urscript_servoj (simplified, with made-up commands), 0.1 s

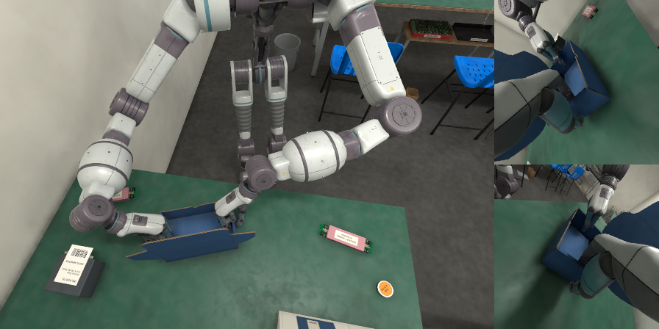R joints 33 45 -2 84 84 -88 -91, 634 -471 53, 22 2 -97, 4 100 3, 13, tips 21 34 153, 24 82 155, 6 52 91. L joints 81 17 -92 98 40 -48 3, 619 -219 44, 37 5 -93, -13 99 0, 8, tips 21 -38 152, 24 -76 154, 9 -56 77. Torso joints 516. Base. Camera 897 -194 930, -50 6 -86, 15 99 -2
right: servoj([0.5839, 0.7909, -0.0390, 1.4743, 1.4643, -1.5353, -1.5906])
right: rq_move(228)
right: set_thumb([0.021, 0.034, 0.153])
right: set_index([0.024, 0.082, 0.155])
right: set_middle([0.006, 0.052, 0.091])
left: servoj([1.4084, 0.2939, -1.5989, 1.7052, 0.6902, -0.8374, 0.0525])
left: rq_move(239)
left: set_thumb([0.021, -0.038, 0.152])
left: set_index([0.024, -0.076, 0.154])
left: set_middle([0.009, -0.056, 0.077])
set_torso([0.516])
set_base([0.000, 0.000, 0.0000])

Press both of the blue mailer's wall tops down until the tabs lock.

right: servoj([0.6102, 0.7744, -0.0854, 1.4377, 1.4224, -1.5315, -1.5957])
right: rq_move(206)
right: set_thumb([0.021, 0.030, 0.153])
right: set_index([0.023, 0.086, 0.155])
right: set_middle([0.007, 0.064, 0.111])
left: servoj([1.4129, 0.2870, -1.5952, 1.6845, 0.7144, -0.8446, 0.0506])
left: rq_move(227)
left: set_thumb([0.021, -0.032, 0.153])
left: set_index([0.023, -0.083, 0.155])
left: set_middle([0.009, -0.054, 0.092])
set_torso([0.513])
